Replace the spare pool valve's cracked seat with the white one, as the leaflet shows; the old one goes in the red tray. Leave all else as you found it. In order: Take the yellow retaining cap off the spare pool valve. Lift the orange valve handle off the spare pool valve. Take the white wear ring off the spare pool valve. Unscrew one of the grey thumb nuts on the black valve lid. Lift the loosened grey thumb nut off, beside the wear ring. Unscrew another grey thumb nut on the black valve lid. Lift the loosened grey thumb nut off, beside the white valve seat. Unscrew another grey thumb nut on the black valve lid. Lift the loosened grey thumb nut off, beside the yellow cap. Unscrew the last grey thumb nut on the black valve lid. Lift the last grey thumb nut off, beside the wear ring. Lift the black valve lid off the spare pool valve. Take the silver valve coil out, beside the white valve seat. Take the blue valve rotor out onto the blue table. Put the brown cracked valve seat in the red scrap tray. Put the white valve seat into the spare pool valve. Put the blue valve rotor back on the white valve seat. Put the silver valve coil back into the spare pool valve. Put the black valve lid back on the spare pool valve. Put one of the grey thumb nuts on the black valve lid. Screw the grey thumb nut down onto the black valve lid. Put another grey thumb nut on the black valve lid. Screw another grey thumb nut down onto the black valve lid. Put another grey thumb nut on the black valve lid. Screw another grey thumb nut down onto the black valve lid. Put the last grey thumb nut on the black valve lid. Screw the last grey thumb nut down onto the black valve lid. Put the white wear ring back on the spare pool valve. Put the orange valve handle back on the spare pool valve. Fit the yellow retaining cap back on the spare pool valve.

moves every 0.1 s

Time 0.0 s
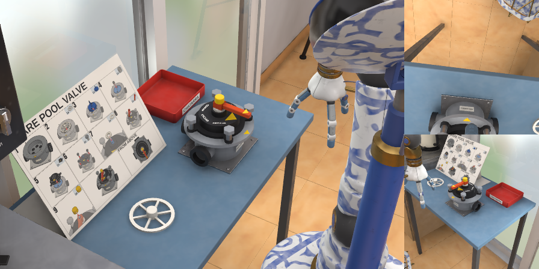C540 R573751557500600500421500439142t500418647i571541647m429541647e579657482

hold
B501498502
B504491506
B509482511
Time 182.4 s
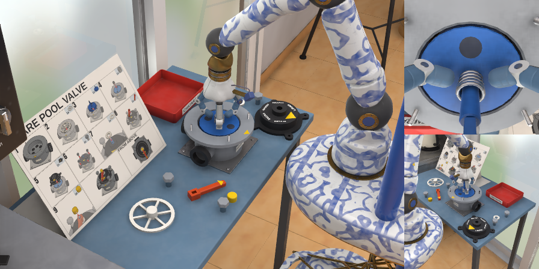C540 R510777589500600500414500450037t500473633i523513632m477513632e568662564

R500500501500500500500t500504500i496498500m504498500
Rt500503500i495497500m505497500
Rt500503500i495497500m505497500
Rt500503500i498499500m505498500
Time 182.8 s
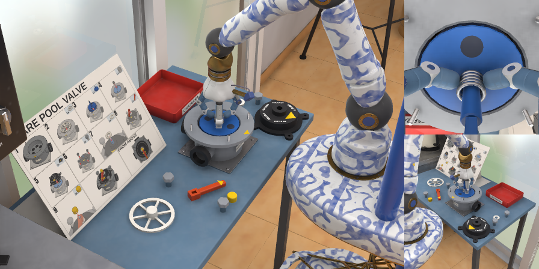C540 R510777589500600500414500450026t500478633i518510633m482510633e568662564

Rt500499499i499499499m501500499
Rt500501498i496497497m503498497
Rt500503497i493496495m505497496
R500500500t500504498i494497496
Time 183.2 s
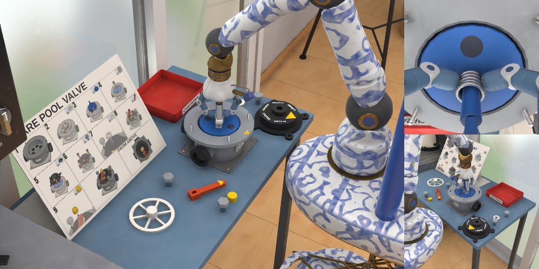C540 R510777589500600500414500450024t500478632i517510632m484509632e567662564

Ri495497497m504498498
Ri496497498
R500499500
R500494500
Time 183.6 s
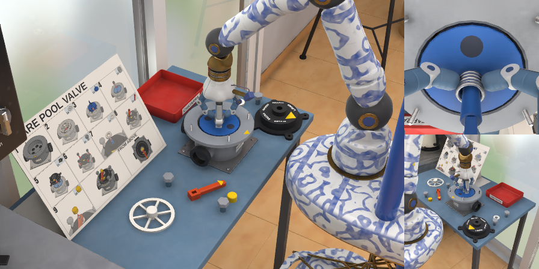C540 R510777589500600500414500450024t500478632i517510632m484509632e567662564

R500487500
R500479500
R500471500
R501464500
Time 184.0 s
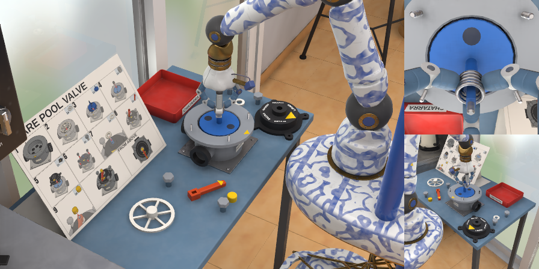C540 R510766589500600500414500450024t500478632i517510632m484509632e572660562

R500461500
R500468499t500504498i495495497m505497498
R499479497t500505497i494495496m506496497
R498490490
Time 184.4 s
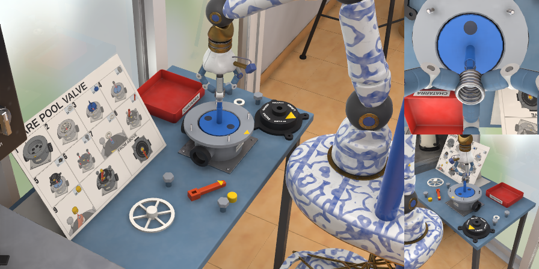C540 R510754588500600500414500450023t500478632i517509632m484509632e579658561

R496498480
R493505468
R491510458t500505498
R491515453t500503499i496496498m503498498
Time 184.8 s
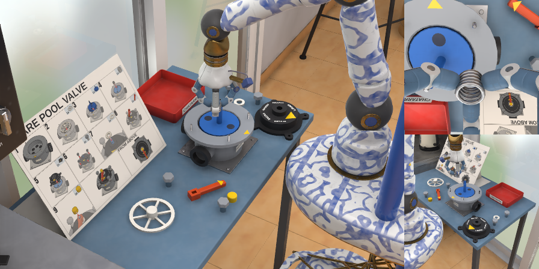C540 R507757573500600501414500450023t500478632i517509632m484509632e579657558

R491518452
R490519452t500504498i495496497m504497498
R490519452t500505497i494495496m505497497e484505486
R490521452i493495496m505496497e482507484
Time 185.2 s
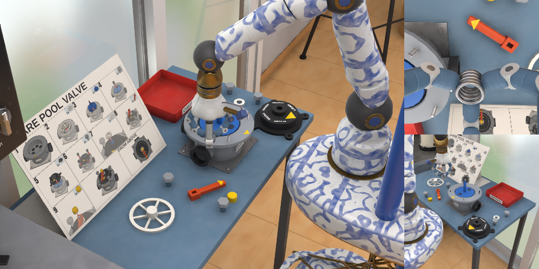C540 R503766551500600501414500450023t500478632i517509632m484509632e573659553

R490522452
R491522454
R491523454i494495496
R490524454
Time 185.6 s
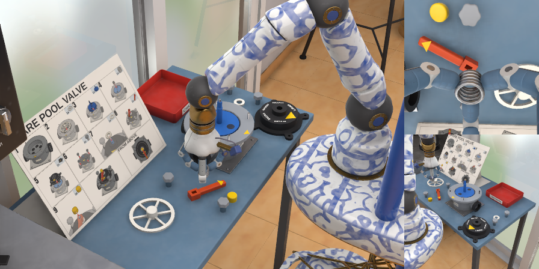C540 R499776530500600501414501450023t500478632i517509632m484508632e564664546

R491525455
R491526456
R491528456
R491529460
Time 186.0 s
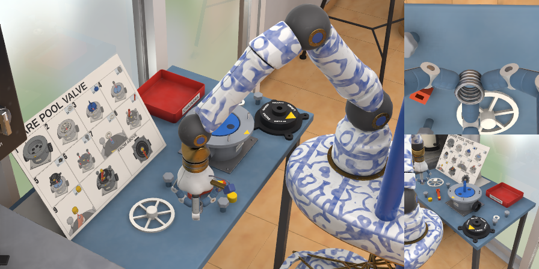C540 R496788511501600500414501450023t500478632i517509632m484508632e554671536

R493529466
R495525477
R497519488t500504498i496496497m504498498
R499512496t500501499i498499499m501499499
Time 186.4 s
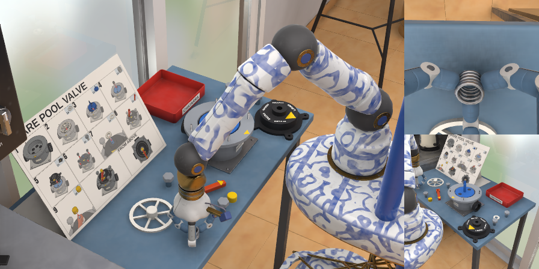C540 R494798502500600500414500450024t500478632i517509632m484508632e547679529

R500508500t500499500i501500500m499500500
R500504501t500499500i501501500m499501500
Rt500498500i502501500m499501500
Rt500498500i502501500m498501500
Rt500495500i506503500m494504500
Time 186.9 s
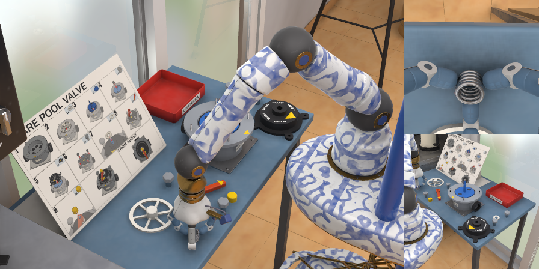C540 R494800502500600500414500450028t500475632i519511633m482509632e547680529

Rt500497500i505503500m494504500
hold
hold
Rm499501500
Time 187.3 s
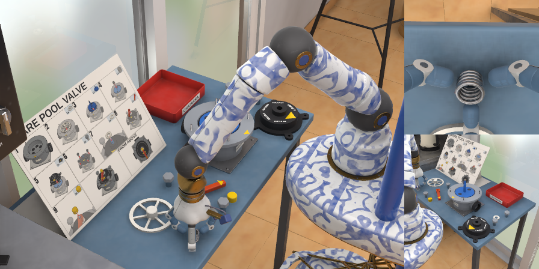C540 R494800502500600500414500450039t500472632i524513633m476513632e547680529

hold
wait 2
R500491500
R500481500t500503500i497499500m502499500
R501473503t500505500i495498500m504498500
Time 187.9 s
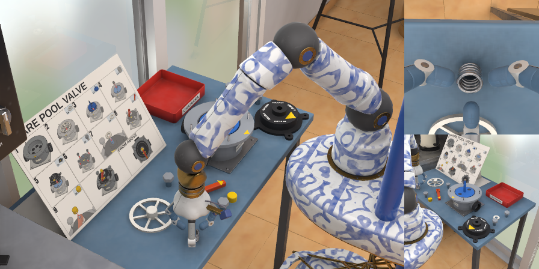C540 R494794502500600500414500450036t500474632i523513633m477513632e548678530

R502470507t500505500m504498500
R504468517t500501500i499499499m501500500
R506468527t500502499i496497498m504498498
R508469536t500498500i500499500m500500501
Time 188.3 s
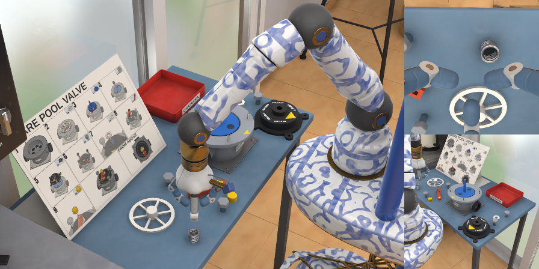C540 R496780511500600500414499450028t500477632i518510632m481511632e556670536

R509471543t500500499i497499499m503498499
R510474547t500501501i501501501m500500501
R510476549t500502500i498499500m502499499
R510479549t500504499i496497498m504498498
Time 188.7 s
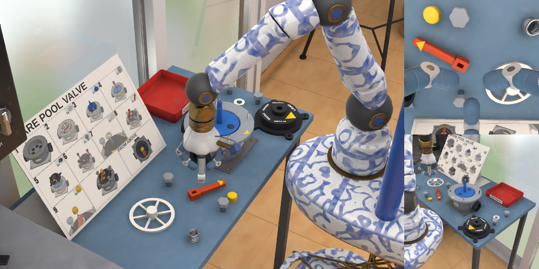C540 R500769532499600499414499450026t500478632i517510632m482510632e566663546

R511481550t500500501i501500501m500500501
R511482550t500499501
R510484550
R510485551
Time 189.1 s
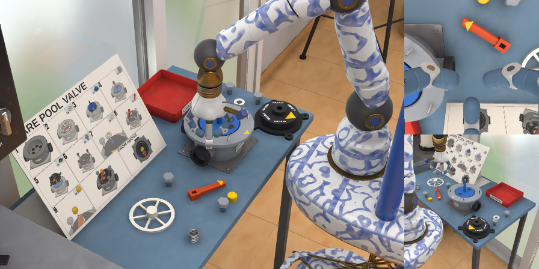C540 R504761554499600499414499450027t500478633i518510633m482511633e574659553

R511486552i501501500
R511488552
R510489552
R510491548
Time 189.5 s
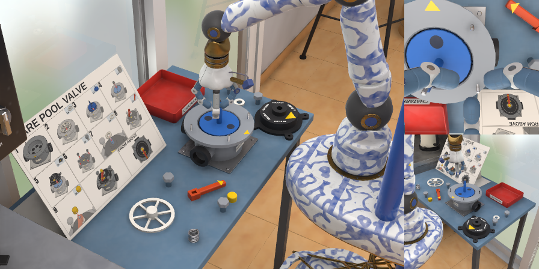C540 R508756577500600500414499450028t500478633i519511633m482511633e579657558

R509495542
R506499530
R503504518
R502514508
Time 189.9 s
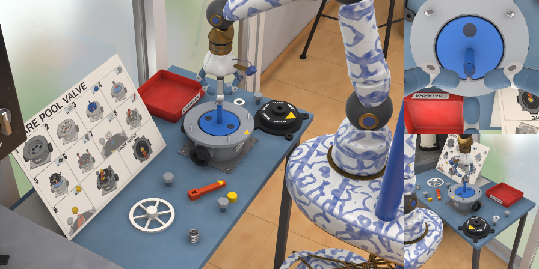C540 R510757589500600500414500450028t500478633i519511633m482511633e579658561

R501524502e487504499
R499532500
R499535499
R500527500
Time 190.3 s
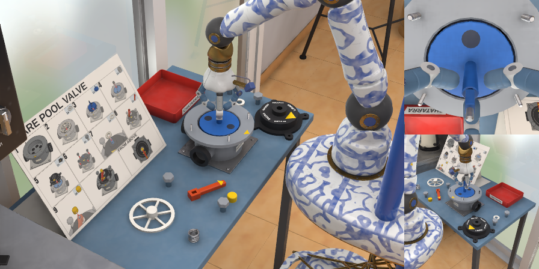C540 R510771589500600500414500450028t500478633i519511633m482511633e572660562

R501517500
R501507500
R500502500
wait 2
Rt500503500i497499500m503498500
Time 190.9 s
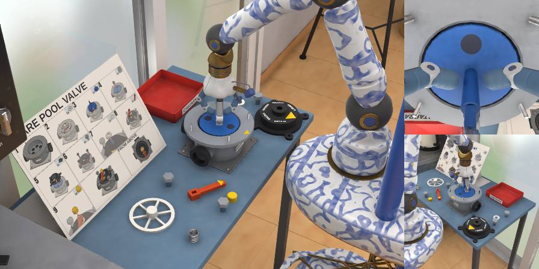C540 R510774589500600500414500450028t500478633i519511633m482511633e569661562

Rt500505500i496497500m505497500
Rt500505500i496497500
Rt500504500i496497500m505497500
Rt500504500i495498500m505497500
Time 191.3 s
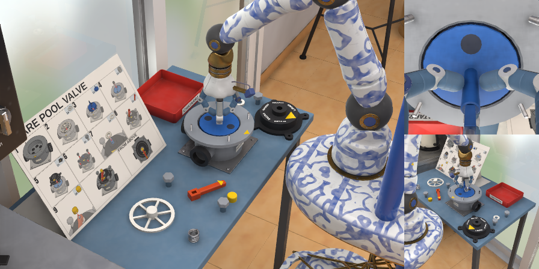C540 R510774589500600500414500450017t500483633i515508633m487508633e569661562

Rt500504500i495498500m505497500
Rt500499500i495497500m500500499
Rt500502498i497498498m504498497
R500501500t500506496i493496494m509495493
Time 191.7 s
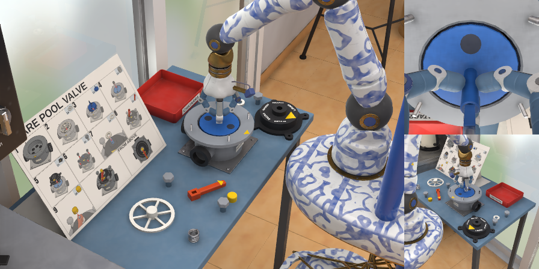C540 R510774589500600500414500450012t500484633i512507633m488507633e569661562

Rt500508495i492495492m511494492
Rt500507496i492495494m509494493
Rt500506496
R500498500
R500493500
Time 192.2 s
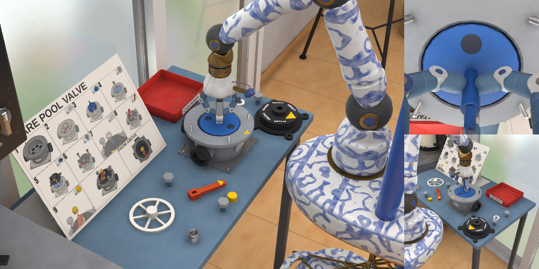C540 R510774589500600500414500450011t500485632i511507632m489506632e569661562

R500487500
R500480500
R499475499i492495494
R498477493t500507496i491494493m510493493
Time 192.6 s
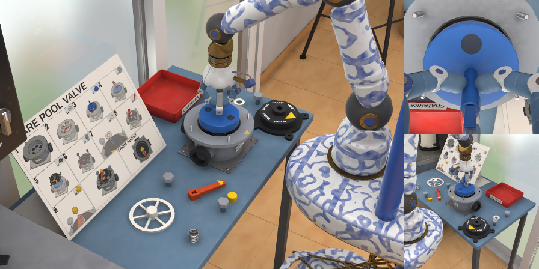C540 R510765588500600500414500450011t500485632i511506632m489506632e573659561

R495482485t500508495i489494492m511492492
R489487472t500509494i489493491m512492491
R484491461
R482496453
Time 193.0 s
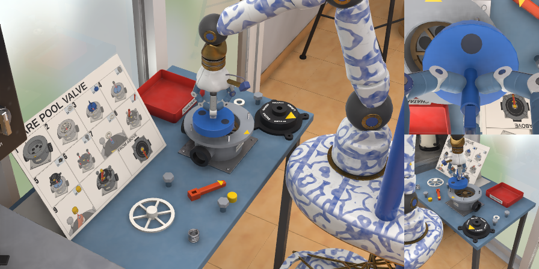C540 R505760574500600501414500450010t500485632i511506632m490506633e575659558

R481499449
R481503448
R481505449
R481507449
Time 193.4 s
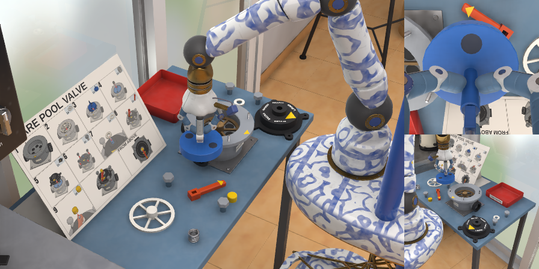C540 R497762551500600501414501450010t500485632i511506632m490506633e570660553

R481508449
R481510450
R480511450
R481512450e478515477
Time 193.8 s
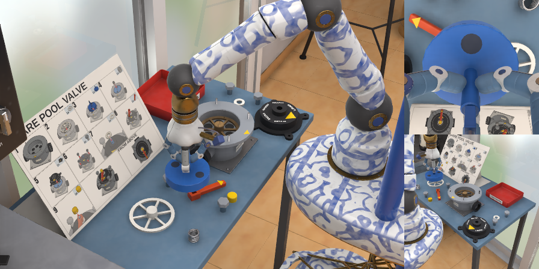C540 R489766529501600500414501450010t500485632i511506632m490506633e561665546

R481514450
R481516450
R481517451
R482519452
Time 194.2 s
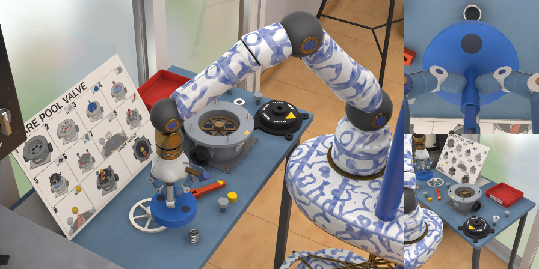C540 R481774507501600500414501450010t500485632i511506632m490506633e551674535

R483521454500500501500
R484524459
R486526465
R491523477
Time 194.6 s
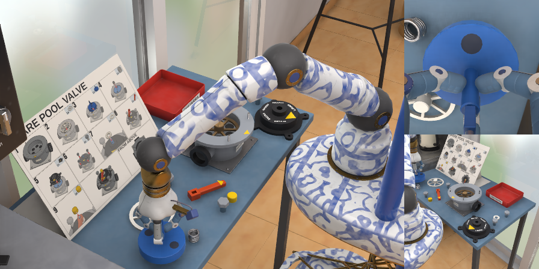C540 R475785490501600501413501450010t500485632i511506632m490506633e542687524

R495520489t500507496i492494494m509494494
R498514497t500502499i497498498m503498498
R499508500t500499500i501500500m499500500
R500503500t500499500i501501500m499501500
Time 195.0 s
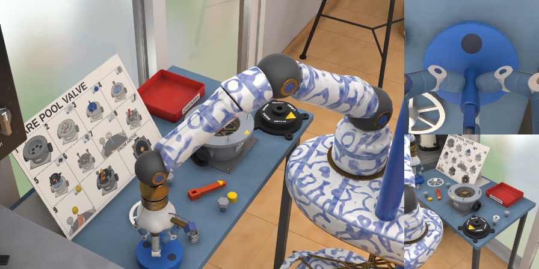C540 R475790488500600500413500450013t500484633i512507633m488507633e539692522

Rt500498499i501501499m499501499
Rt500498499i502501499m498501499
R500500501t500494500i506503500m494503500
Rm493504500
Rt500497500m495503500
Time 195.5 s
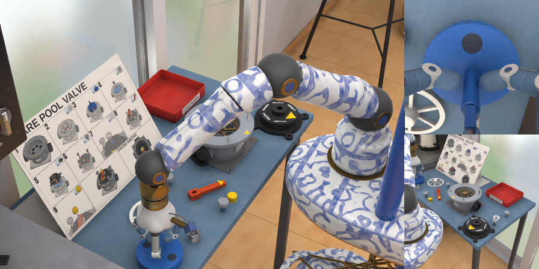C540 R475791488500600500413500450024t500478632i517510632m483509633e539692522

hold
Ri501501500
hold
hold
R500491500
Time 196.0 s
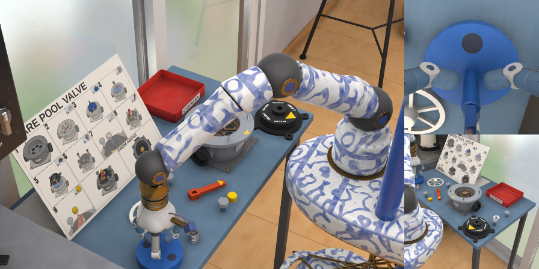C540 R475790488500600500413500450028t500478632i519511633m481511632e539692522

R500480500
R501468500
R501462500t500497500i503501500m497502500
R500467501i503502500
